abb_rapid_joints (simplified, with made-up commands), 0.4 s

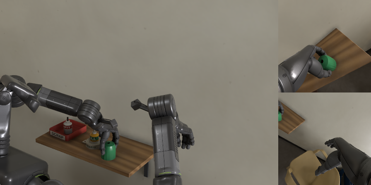R joints 138 79 -80 108 -86 100 -150, 410 -399 229, 0 0 -100, 100 0 0, 96, tips 15 -12 123, 21 106 124, 4 106 125, -13 107 122, -28 104 102. L joints 120 12 -104 90 73 -74 83, 572 -29 40, 0 0 -100, -100 -1 0, 54, tips 15 -10 125, 24 -79 126, 7 -80 125, -10 -40 66, -21 -40 59. Torso joints 176. Base. Camera -732 -1006 962, 78 50 -38, 56 -83 4
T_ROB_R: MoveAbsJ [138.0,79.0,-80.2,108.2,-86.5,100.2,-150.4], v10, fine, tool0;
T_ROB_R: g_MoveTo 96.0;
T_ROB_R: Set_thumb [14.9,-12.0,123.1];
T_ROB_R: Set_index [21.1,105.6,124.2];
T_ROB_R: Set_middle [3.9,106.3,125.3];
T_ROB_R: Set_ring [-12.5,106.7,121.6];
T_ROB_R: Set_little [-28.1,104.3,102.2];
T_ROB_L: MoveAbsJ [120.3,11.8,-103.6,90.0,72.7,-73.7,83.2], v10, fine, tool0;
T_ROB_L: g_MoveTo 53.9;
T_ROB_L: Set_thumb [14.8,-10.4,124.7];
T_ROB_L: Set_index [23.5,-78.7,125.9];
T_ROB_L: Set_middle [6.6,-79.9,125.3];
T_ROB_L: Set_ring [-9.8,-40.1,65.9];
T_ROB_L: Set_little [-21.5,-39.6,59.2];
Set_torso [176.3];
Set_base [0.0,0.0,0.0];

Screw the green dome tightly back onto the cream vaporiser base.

T_ROB_L: MoveAbsJ [121.3,10.8,-102.9,88.8,73.9,-76.1,84.6], v30, fine, tool0;
T_ROB_L: g_MoveTo 34.9;
T_ROB_L: Set_thumb [18.6,-55.5,110.9];
T_ROB_L: Set_index [21.5,-58.2,120.8];
T_ROB_L: Set_middle [5.7,-57.1,118.4];
T_ROB_L: Set_ring [-9.8,-40.2,62.1];
T_ROB_L: Set_little [-20.5,-39.6,55.9];
Set_base [0.0,0.1,0.0];
